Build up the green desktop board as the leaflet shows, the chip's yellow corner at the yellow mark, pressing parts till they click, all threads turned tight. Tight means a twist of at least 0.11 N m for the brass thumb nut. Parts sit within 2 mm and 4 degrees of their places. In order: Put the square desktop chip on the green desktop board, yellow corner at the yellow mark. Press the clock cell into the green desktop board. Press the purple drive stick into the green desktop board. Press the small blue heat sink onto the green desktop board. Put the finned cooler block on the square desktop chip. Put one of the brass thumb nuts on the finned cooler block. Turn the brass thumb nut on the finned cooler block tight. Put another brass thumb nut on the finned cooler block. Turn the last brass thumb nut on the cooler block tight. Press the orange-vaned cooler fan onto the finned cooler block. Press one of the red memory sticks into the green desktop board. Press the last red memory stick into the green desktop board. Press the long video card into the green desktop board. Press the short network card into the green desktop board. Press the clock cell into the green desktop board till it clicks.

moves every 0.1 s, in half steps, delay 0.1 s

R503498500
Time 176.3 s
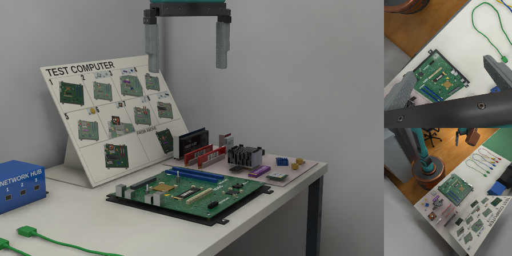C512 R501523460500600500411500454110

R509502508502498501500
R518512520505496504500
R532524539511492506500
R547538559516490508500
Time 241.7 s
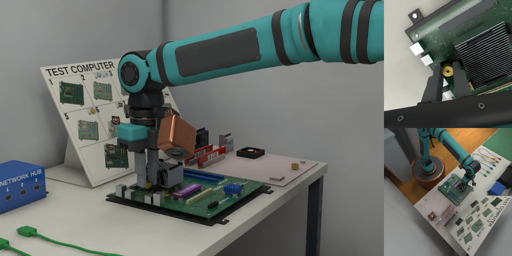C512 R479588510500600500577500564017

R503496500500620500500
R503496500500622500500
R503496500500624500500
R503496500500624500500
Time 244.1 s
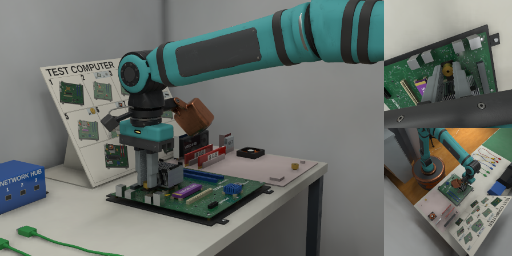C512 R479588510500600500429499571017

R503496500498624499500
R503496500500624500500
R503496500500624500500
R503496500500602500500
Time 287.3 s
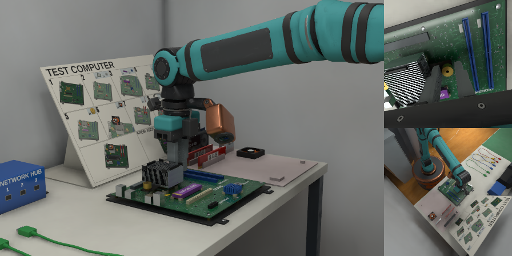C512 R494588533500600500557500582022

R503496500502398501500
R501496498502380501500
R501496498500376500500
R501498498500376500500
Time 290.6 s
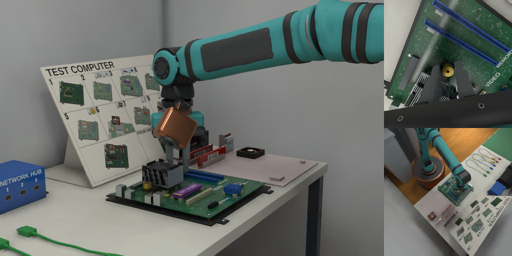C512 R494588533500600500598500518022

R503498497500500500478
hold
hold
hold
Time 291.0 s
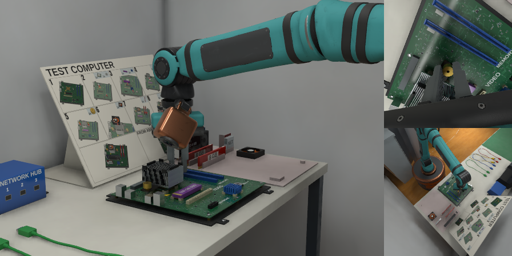C512 R494588533500600500598500518016

R503498500500524500500
R503498500500566500500
R503498500500602500500
R503498500500620500500
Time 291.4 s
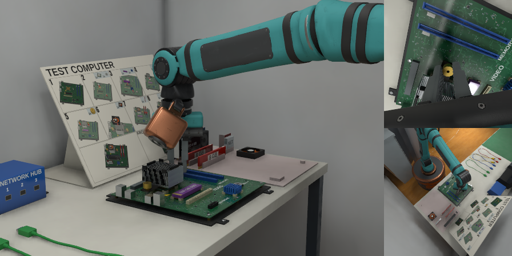C512 R494588533500600500600500494016

R503498500500624500500
R501498498502624501500
R501498498502624501500
R501496498502624501500
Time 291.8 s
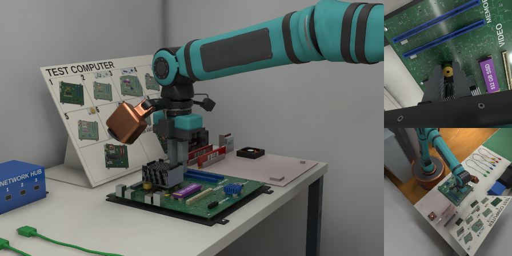C512 R494588533501600499566499425016

R501496498502624501500
R501496498502624501500
R502496501502624501500
R502496501502624501500
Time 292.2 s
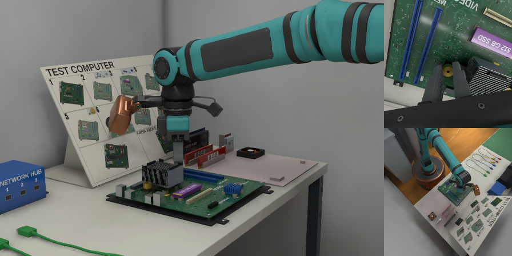C512 R494588533500600499494499400016

R502496501503624500500
R502496501501624498500
R502496501501624498500
R502496501503624500500
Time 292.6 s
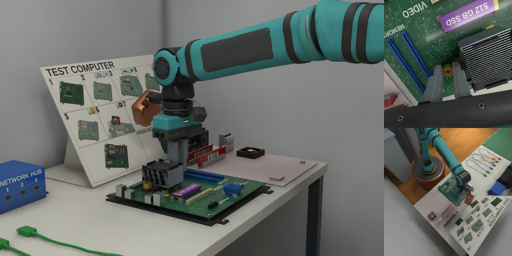C512 R494588533500600499425499434016

R502496501503624500500
R502496501503624500500
R502496501501624498500
R503496503501624498500
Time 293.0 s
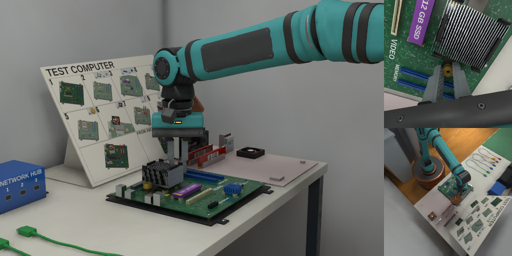C512 R494588533500600500400500506016

R503496503501624498500
R503496503501624498500
R504496501500624500500
R504496501500624500500
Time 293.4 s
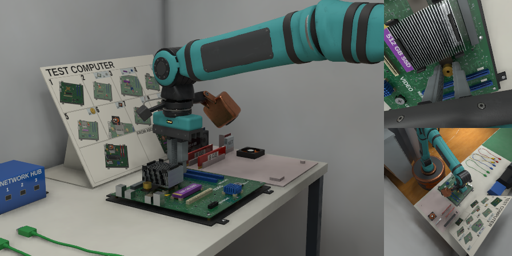C512 R494588533500600500434500575016

R504496501500624500500
R504496501498624499500
R504496501498624499500
R504496501498624499500
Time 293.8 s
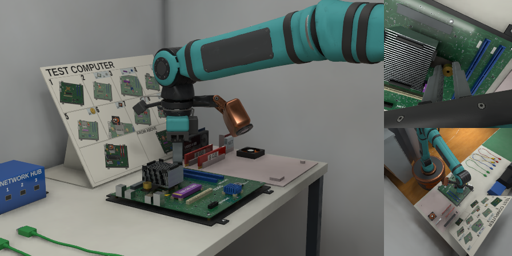C512 R494588533500600500506500600016

R504496501500600500500
R504496501500558500500
hold
hold
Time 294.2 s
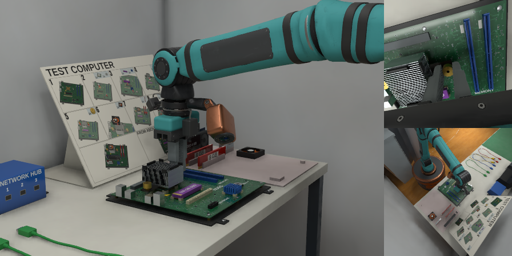C512 R494588533500600500557500582016

hold
R504496498500500500510
R504496498500500500507
hold
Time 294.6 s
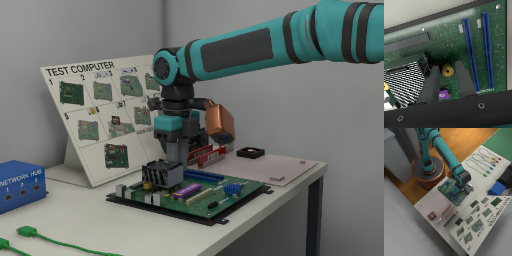C512 R494588533500600500558500582026

hold
R503498500500492500500
R503496500500456500500
R503496500500414500500
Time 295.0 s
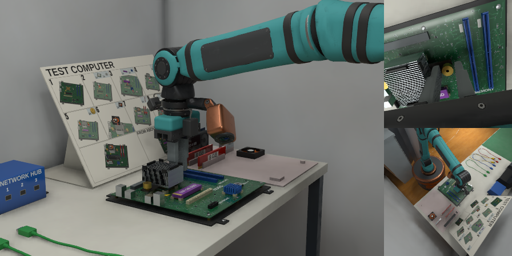C512 R494588533500600500555500583023

R503496500500386500500
R503498500500376500500
R501498498500376500500
R501498498502376501500
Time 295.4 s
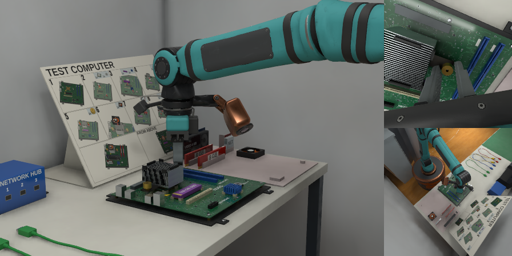C512 R494588533500600499489501599023

R501496498502376501500
R503496500502376501500
R503496500500376500500
R503498500500376500500
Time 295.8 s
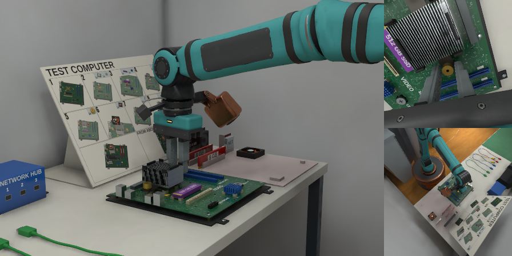C512 R494588533500600500422500562023

R503498500502376501500
R501498498502376501500
R503496497502376501500
R501496498500376500500
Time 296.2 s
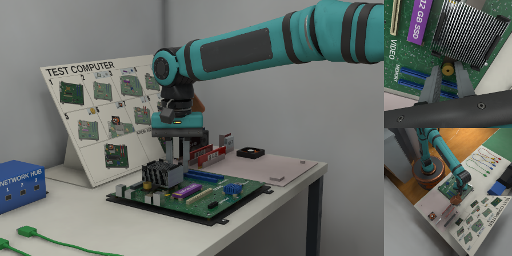C512 R494588533501600500401500489023

R503496500499376502500
R503498500499376502500
R503498500500376503500
R503496500500376503500
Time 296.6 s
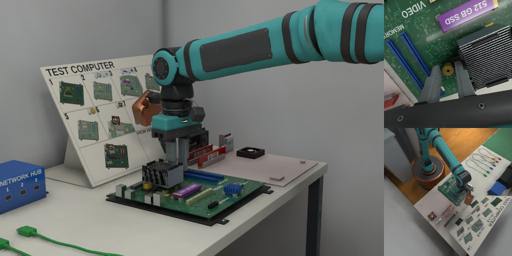C512 R494588533501600500438500422023

R503496500499376502500
R503496500500376500500
R503498500500376500500
R504498498500376500500
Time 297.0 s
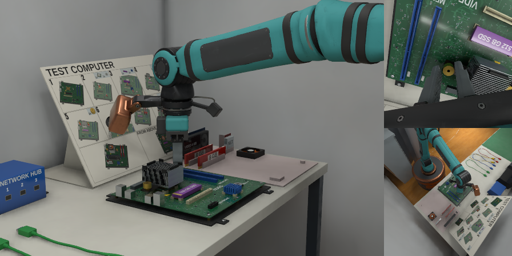C512 R494588533500600500511500401023

R503498500499378502500
R501496498499378502500
R501496498500376500500
R503496500500376500500
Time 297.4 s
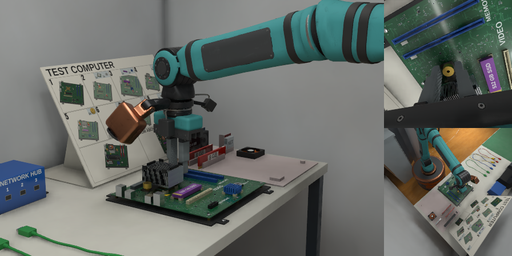C512 R494588533500600500578500437023

R503498500498376499500
R503498500498384499500
R501498498500420500500
R501496498500460500500
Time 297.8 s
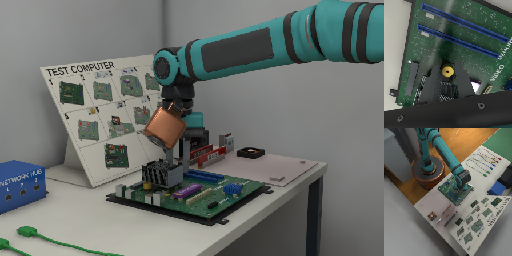C512 R494588533500600500600500508023

hold
R503498500
hold
hold
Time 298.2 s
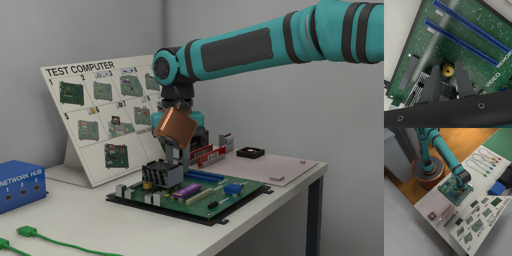C512 R494588533500600500598500518023

hold
R503496500500500500477
hold
hold
hold
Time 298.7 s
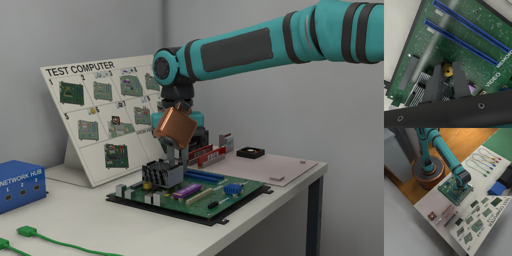C512 R494588533500600500598500518016

R503496500500524500500
R503496500500566500500
R503496500500602500500
R503496500500620500500
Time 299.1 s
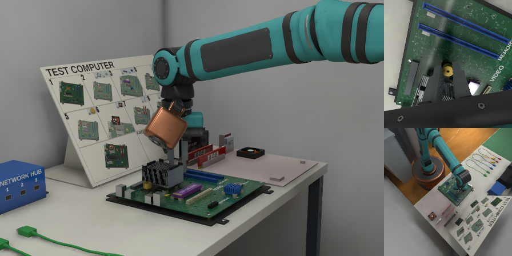C512 R494588533500600500600500494016

R503496500500624500500
R503496500500624500500
R503496500503624500500
R503496500503624500500
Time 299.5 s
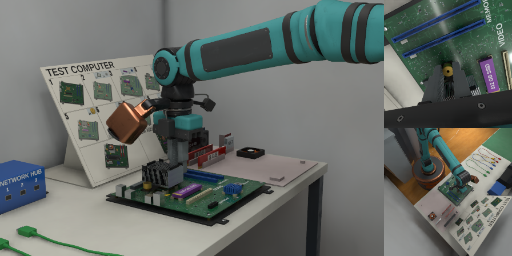C512 R494588533500600499567499425016

R503496500503624500500
R503496500502624501500
R503496500502624501500
R503496500502624501500
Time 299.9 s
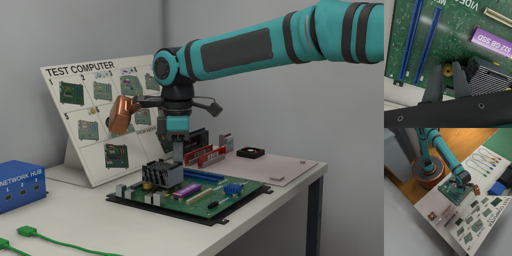C512 R494588533500600499494499400016

R502496501501624498500
R502496501501624498500
R502496501501624498500
R502496501503624500500
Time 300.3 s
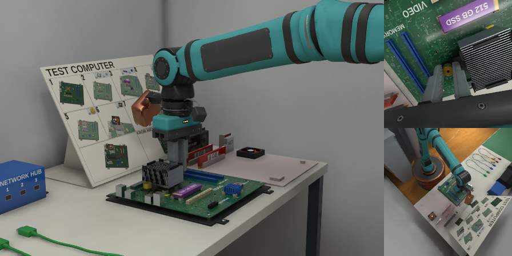C512 R494588533500600499425500434016

R502496501503624500500
R502496501501624498500
R502496501501624498500
R503496503501624498500
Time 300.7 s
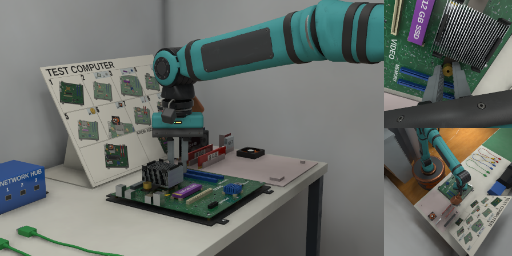C512 R494588533500600499400500506016

R504496501501624498500
R504496501501624498500
R504496501501624498500
R504496501501624498500
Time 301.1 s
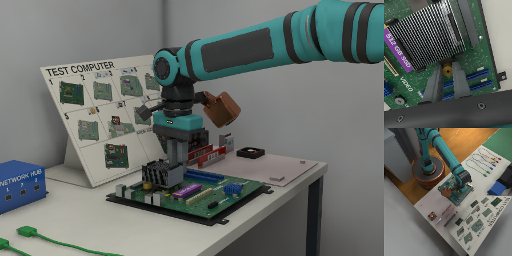C512 R494588533500600500434500575016

R504496501500624500500
R503496500500624500500
R503496500498624499500
R503496500498624499500
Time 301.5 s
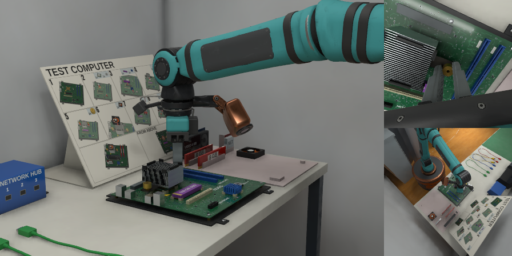C512 R494588533500600500506500600016

R504496501500600500500
R504496501500558500500
hold
hold
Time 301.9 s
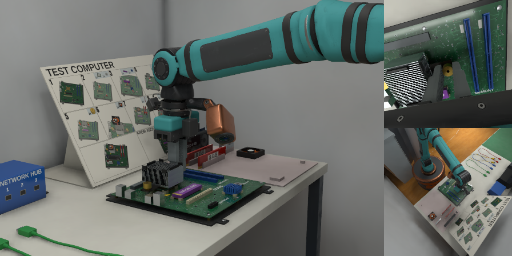C512 R494588533500600500557500582016

hold
R503496500500500500510
R503496500500500500507
hold
hold
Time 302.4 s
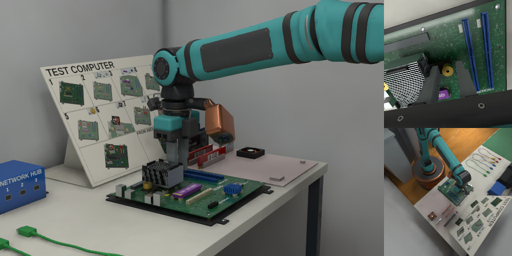C512 R494588533500600500558500581023

R501498498500492500500
R504496498500456500500
R504496498500414500500
R503496500500386500500
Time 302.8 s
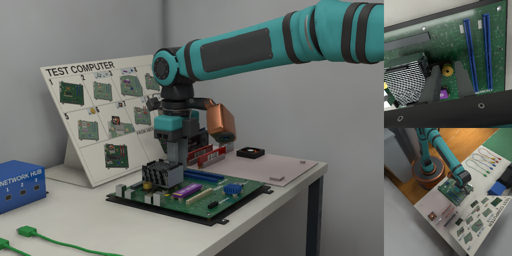C512 R494588533500600500551500586023

R501498498500376500500
R501498498500376500500
R501498498500376500500
R503496500500376500500
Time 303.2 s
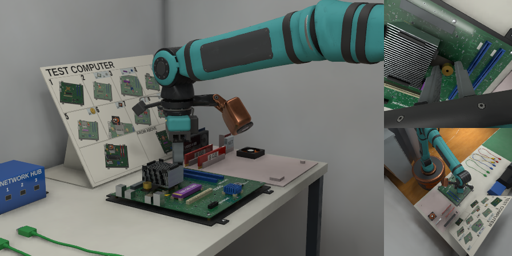C512 R494588533500600500479500598023

R503496500502376501500
R503496500502376501500
R504496498502376501500
R503498500500376500500
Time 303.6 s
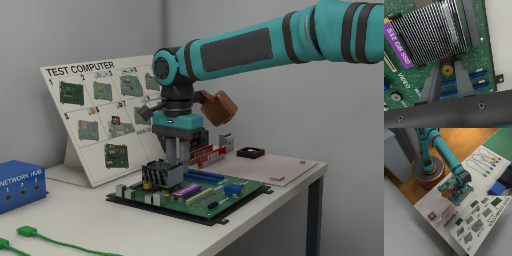C512 R494588533500600500416500555023

R501498498500376500500
R501498498499376502500
R501496498500376503500
R503496500500376503500
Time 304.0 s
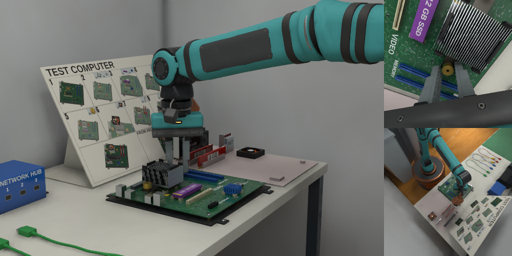C512 R494588533501600500402501479023

R503496500502376501500
R503498500500376500500
R503498500500376500500
R503498500499376502500
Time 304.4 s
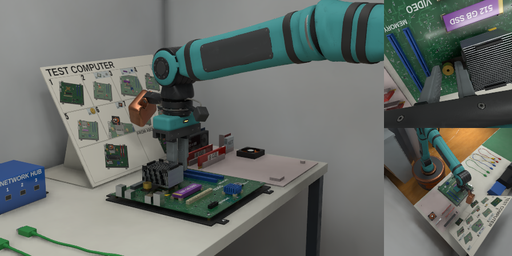C512 R494588533500600500446501416023

R504496498499376502500
R504496498499376502500
R503496500500376500500
R503498500500376500500
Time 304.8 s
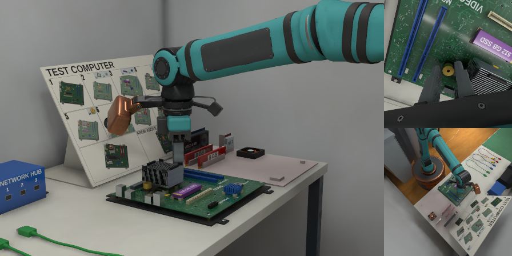C512 R494588533500600500521500402023

R501498498500376500500
R501498498498376499500
R501496498498378499500
R503498500498378499500
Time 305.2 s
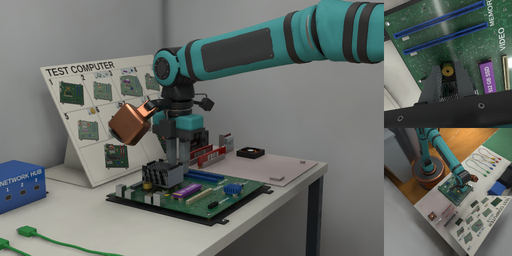C512 R494588533500600501584500446023

R503496500500384500500
R503496500500418500500
hold
hold
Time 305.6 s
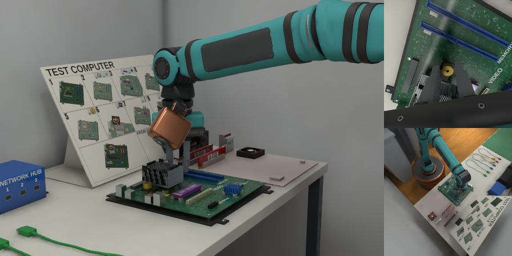C512 R494588533500600500599500513023

hold
hold
R503498500500500500477
hold
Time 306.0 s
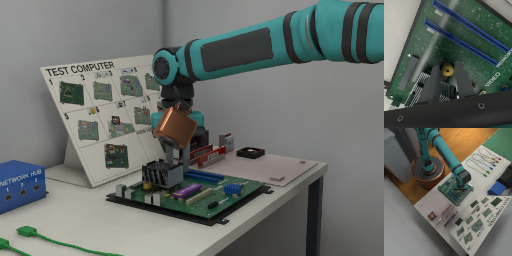C512 R494588533500600500598500517022

hold
hold
R503498500500524500500
R503498500500566500500
R503498500500602500500
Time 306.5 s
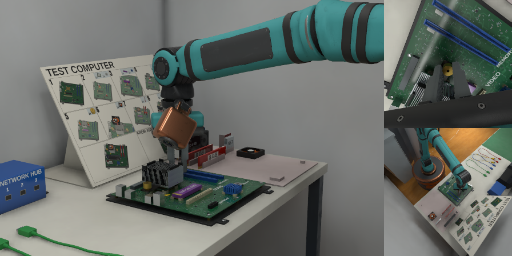C512 R494588533500600500599500514016

R503498500500620500500
R503498500500624500500
R503498500502624501500
R503498500502624501500
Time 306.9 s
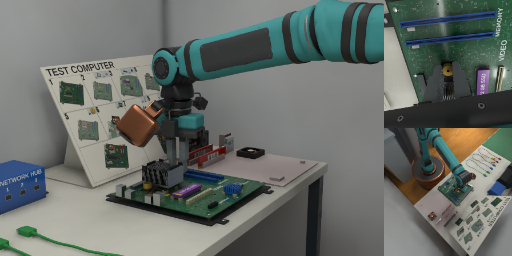C512 R494588533501600500585499448016

R503498500502624501500
R503498500502624501500
R503498500502624501500
R503498500503624500500
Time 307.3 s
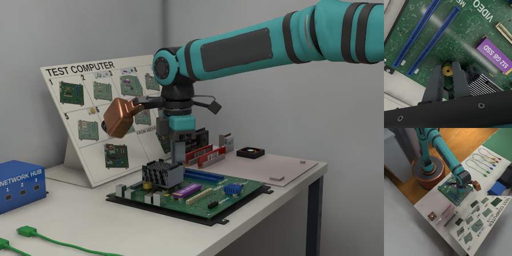C512 R494588533500600499523499403016

R503498500503624500500
R502498501501624498500
R502498501501624498500
R502498501501624498500
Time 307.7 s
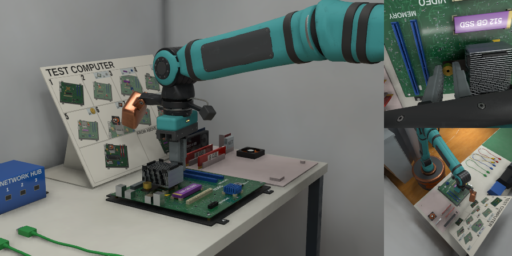C512 R494588533500600499448499415016

R502498501503624500500
R502498501503624500500
R502498501501624498500
R502496501501622498500
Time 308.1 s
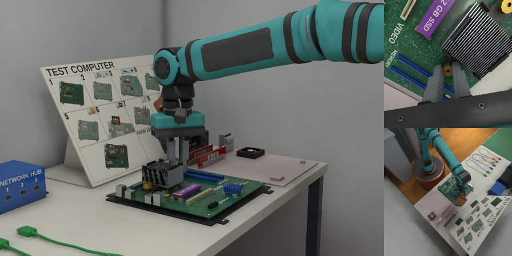C512 R494588533500600499403499477016

R503496500501622498500
R504496501501624498500
R504496501501624498500
R504496501500624500500
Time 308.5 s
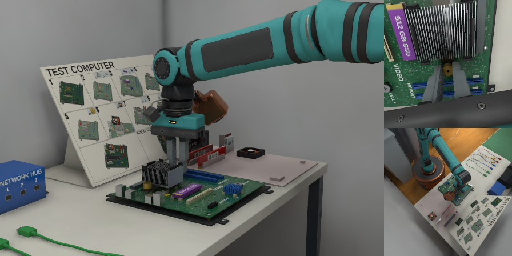C512 R494588533500600500415500552016

R503496500500624500500
R503496500498624499500
R503496500498624499500
R504496501498624499500
